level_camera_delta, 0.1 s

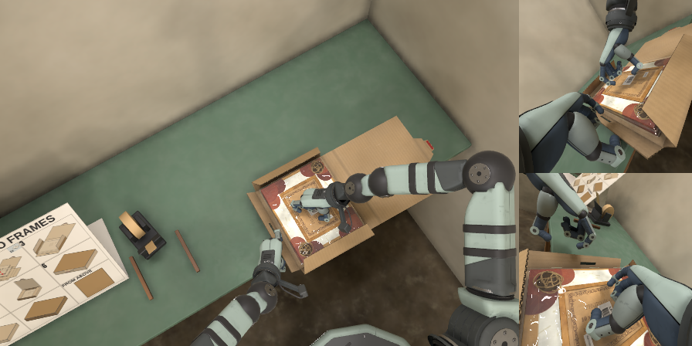R 51 1268 351, -9 97 -24, -93 0 36, 29, tips 13 11 91, 13 68 91, 6 36 62, -8 34 55. L -22 1265 260, 23 95 22, 8 21 -97, 28, tips 13 -11 90, 13 -67 91, 5 -37 62, -8 -34 55. Base. Camera 2099, -6 93 35, 100 6 0

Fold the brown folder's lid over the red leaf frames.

R510497504502501501501t500498501i500501501m500500500r500500500 L501498502500498497501t499502501i499498501m500500499r500500499 B500500500
